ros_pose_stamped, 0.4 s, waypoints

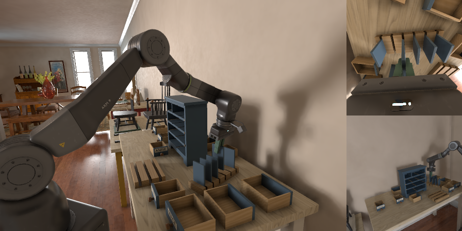R 410 559 918, -21 12 -97, -47 -88 -1, 7. Base. Camera 533 -231 1252, -38 90 -21, 93 38 -4
pose: {position: {x: 0.4100, y: 0.5590, z: 0.9177}, orientation: {x: -0.963, y: 0.240, z: 0.116, w: 0.034}}
gripper: {position: 0.0074}
base: {forward: 0.0000, left: 0.0000, turn_left: 0.000}

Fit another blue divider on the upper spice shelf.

pose: {position: {x: 0.3276, y: 0.5592, z: 0.9576}, orientation: {x: -0.985, y: 0.116, z: -0.071, w: 0.104}}
gripper: {position: 0.0004}
base: {forward: -0.0001, left: 0.0001, turn_left: 0.000}
